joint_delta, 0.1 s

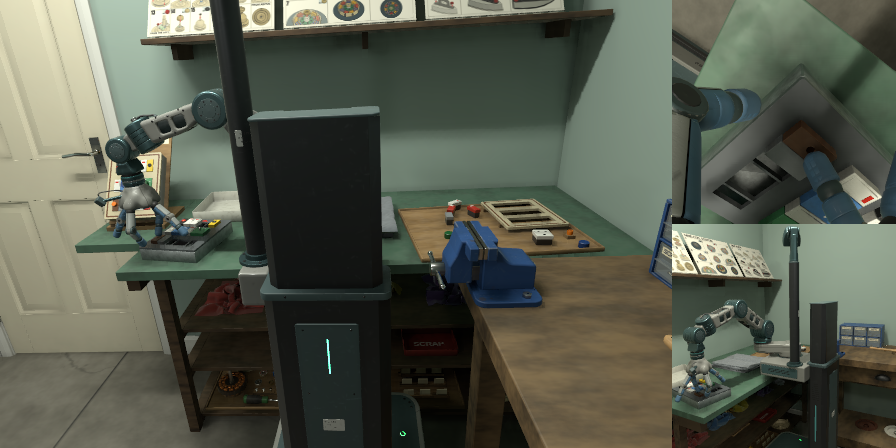R joints -29 -61 51 65 -1 68 100, 202 565 72, -1 -7 -100, 99 -16 1, 52, tips 0 -36 157, 116 0 145, 0 35 157, -117 0 144. Torso joints 579. Base. Camera -894 -99 539, 92 10 -37, 8 -100 -6

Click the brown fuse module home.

R499503512500499488499502t500499500i508500494m500501500r495500496 B500500500
